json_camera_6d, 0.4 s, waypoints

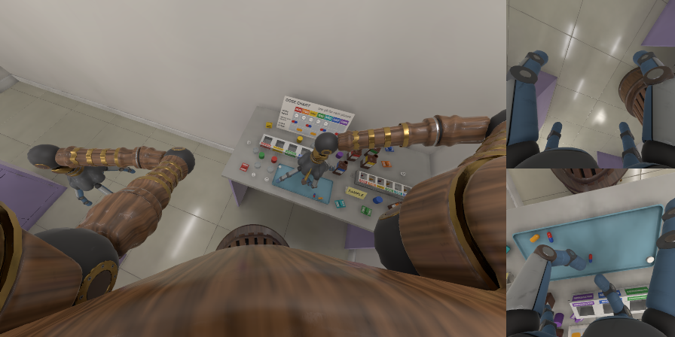R 265 39 863, 0 45 89, -23 -87 44, 28, tips 0 -24 163, 146 0 157, 0 24 163, -144 0 160. L -681 86 816, 0 44 90, 67 -66 33, 195, tips 0 110 179, 110 0 179, 0 -110 179, -110 0 179. Camera 840, 0 -45 -90
{"right": {"position": [0.265, 0.039, 0.863], "rotation": [-0.973, 0.207, -0.100, -0.230, -0.868, 0.441], "gripper": 0.028, "thumb": [0.000, -0.024, 0.163], "index": [0.146, 0.000, 0.157], "middle": [0.000, 0.024, 0.163], "ring": [-0.144, 0.000, 0.160]}, "left": {"position": [-0.681, 0.086, 0.816], "rotation": [-0.742, -0.602, 0.295, 0.671, -0.663, 0.332], "gripper": 0.195, "thumb": [0.000, 0.110, 0.179], "index": [0.110, 0.000, 0.179], "middle": [0.000, -0.110, 0.179], "ring": [-0.110, 0.000, 0.179]}}

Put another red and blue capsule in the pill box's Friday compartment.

{"right": {"position": [0.264, 0.060, 0.905], "rotation": [-0.973, 0.207, -0.101, -0.230, -0.868, 0.440], "gripper": 0.028, "thumb": [0.000, -0.024, 0.163], "index": [0.146, 0.000, 0.157], "middle": [0.000, 0.025, 0.163], "ring": [-0.146, 0.000, 0.157]}, "left": {"position": [-0.681, 0.086, 0.816], "rotation": [-0.742, -0.603, 0.295, 0.671, -0.663, 0.332], "gripper": 0.195, "thumb": [0.000, 0.110, 0.179], "index": [0.110, 0.000, 0.179], "middle": [0.000, -0.110, 0.179], "ring": [-0.110, 0.000, 0.179]}}
